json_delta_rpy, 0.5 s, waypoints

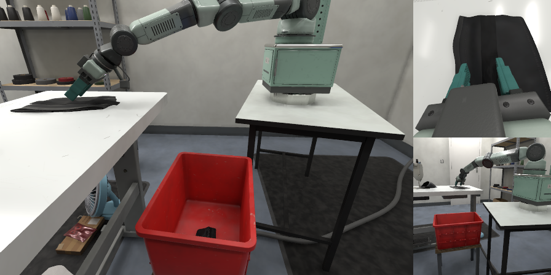R 367 -779 801, 14 -73 -67, -98 -19 0, 50. Camera 1005 -338 944, -91 -5 -40, -6 100 0

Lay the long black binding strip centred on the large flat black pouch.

{"arm": {"position": {"x": -4.4, "y": 14.0, "z": 27.8}, "grip": 0.74}}
